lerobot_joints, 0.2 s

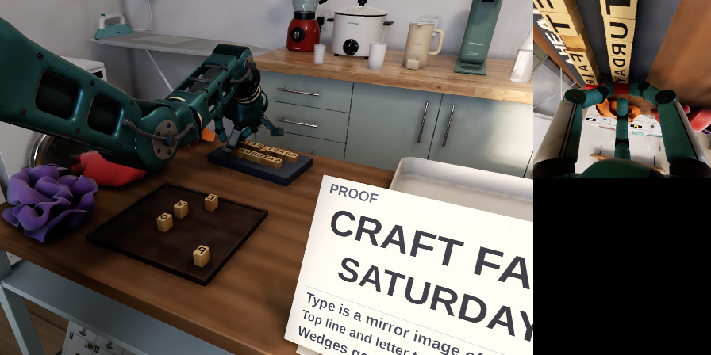R joints -3 47 61 1 -65 -134, 713 103 52, 17 49 -85, -85 51 12, 17, tips 0 -20 153, 16 9 153, -10 6 149. Torso joints 634. Base. Camera 1 -355 406, 79 39 -47, 45 -89 2
{"j1.pos": -2.7, "j2.pos": 47.0, "j3.pos": 60.6, "j4.pos": 1.3, "j5.pos": -64.6, "j6.pos": -133.5, "grip.pos": 12, "thumb_x.pos": 0.0, "thumb_y.pos": -20.2, "thumb_z.pos": 152.9, "index_x.pos": 16.4, "index_y.pos": 9.5, "index_z.pos": 152.9, "middle_x.pos": -10.3, "middle_y.pos": 6.0, "middle_z.pos": 149.4, "t1.pos": 634.2, "forward.pos": 0.0, "left.pos": 0.0, "turn_left.pos": 0.0}

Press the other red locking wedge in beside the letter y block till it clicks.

{"j1.pos": -2.2, "j2.pos": 53.4, "j3.pos": 48.3, "j4.pos": 2.2, "j5.pos": -64.5, "j6.pos": -133.8, "grip.pos": 2, "thumb_x.pos": 0.0, "thumb_y.pos": -14.0, "thumb_z.pos": 150.6, "index_x.pos": 8.8, "index_y.pos": 4.7, "index_z.pos": 149.7, "middle_x.pos": -10.5, "middle_y.pos": 5.4, "middle_z.pos": 149.5, "t1.pos": 634.1, "forward.pos": 0.1, "left.pos": 0.0, "turn_left.pos": 0.0}
